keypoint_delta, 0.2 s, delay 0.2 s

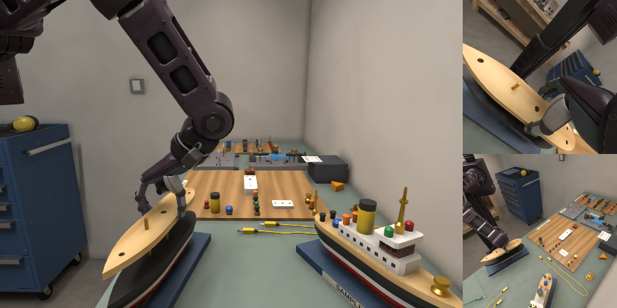R -126 225 448, 0 100 6, -97 -1 24, 53, tips 12 6 105, 20 72 105, 5 72 105, -9 36 47, -18 35 43. Base. Camera 357, 0 26 97, 100 1 0

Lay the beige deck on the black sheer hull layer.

R501525502484500499513500492t501530494i499485498m500485498r500499500l501499501 B500500500
